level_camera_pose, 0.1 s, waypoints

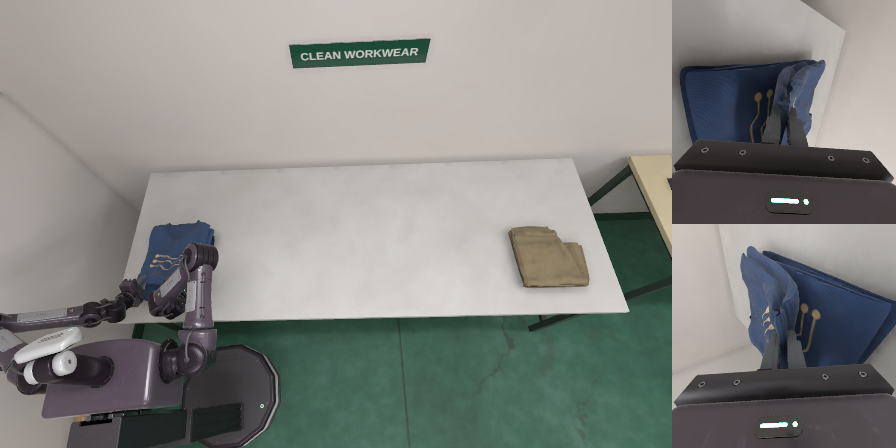R -717 1424 448, -25 61 75, 19 79 -58, 8. L -889 1424 446, -1 61 79, -1 -79 61, 8. Base. Camera 1554, -4 90 44, 100 4 0
R321856362475561575519579442008 L278856361499561579499421561008 B500500500

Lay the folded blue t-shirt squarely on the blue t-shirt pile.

R321864357476562575519579441008 L278864356500562579498421562008
